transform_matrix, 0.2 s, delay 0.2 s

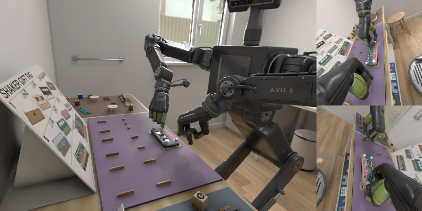R 373 -57 32, 0 0 -100, 50 86 0, 2, tips 17 33 107, 19 56 108, 6 44 66, -10 42 59, -22 41 54. L 363 135 59, 0 0 -100, -48 87 0, 0, tips 21 -44 80, 17 -47 124, 6 -43 74, -10 -40 66, -22 -39 60. Base. Camera 683 568 345, -40 -86 -31, -91 40 5
right matrix: -0.864 0.503 0.003 0.373 0.503 0.864 -0.003 -0.057 -0.004 -0.002 -1.000 0.032; gripper: 0.002; thumb: 0.017 0.033 0.107; index: 0.019 0.056 0.108; middle: 0.006 0.044 0.066; ring: -0.010 0.042 0.059; little: -0.022 0.041 0.054
left matrix: -0.875 -0.484 0.002 0.363 -0.484 0.875 0.003 0.135 -0.003 0.002 -1.000 0.059; gripper: 0.000; thumb: 0.021 -0.044 0.080; index: 0.017 -0.047 0.124; middle: 0.006 -0.043 0.074; ring: -0.010 -0.040 0.066; little: -0.022 -0.039 0.060
base: 0.000 0.000 0.000

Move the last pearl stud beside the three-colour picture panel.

right matrix: -0.864 0.503 0.002 0.373 0.503 0.864 -0.003 -0.057 -0.004 -0.002 -1.000 0.026; gripper: 0.000; thumb: 0.017 0.036 0.106; index: 0.020 0.052 0.106
left matrix: -0.875 -0.484 0.001 0.363 -0.484 0.875 0.004 0.134 -0.003 0.003 -1.000 0.059; thumb: 0.021 -0.045 0.080; index: 0.017 -0.048 0.125
